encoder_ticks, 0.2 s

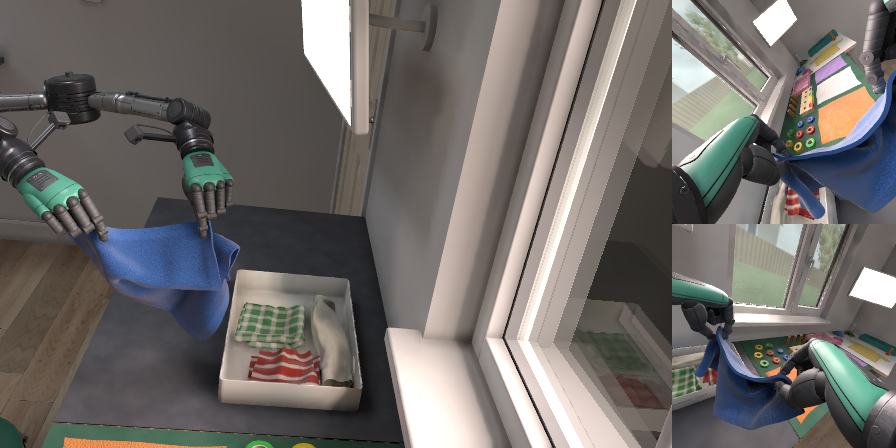R joints 140 43 -113 132 56 -98 137, 514 -148 277, 53 4 -85, 60 -72 35, 0, tips 15 40 123, 19 55 124, 7 45 63, -10 43 56, -22 42 51. L joints 110 12 -87 52 122 -49 -39, 673 -92 275, 17 -30 -94, -33 88 -34, 0, tips 9 -38 123, 17 -53 124, 7 -45 63, -10 -43 56, -22 -42 51. Torso joints 186. Base. Camera 797 -1096 808, 9 89 -44, 99 -4 13
3641,2543,767,3544,2683,932,3604,0,15,40,123,19,55,124,7,45,63,-10,43,56,-22,42,51,3295,2183,1063,2641,3439,1492,1609,0,9,-38,123,17,-53,124,7,-45,63,-10,-43,56,-22,-42,51,186,0,0,2048

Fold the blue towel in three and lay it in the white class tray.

3657,2564,795,3534,2706,945,3565,0,17,58,115,20,40,117,7,44,63,-10,43,56,-22,42,51,3324,2187,1061,2642,3426,1478,1656,0,17,-60,115,21,-35,116,7,-45,63,-10,-43,56,-21,-41,52,186,0,0,2048
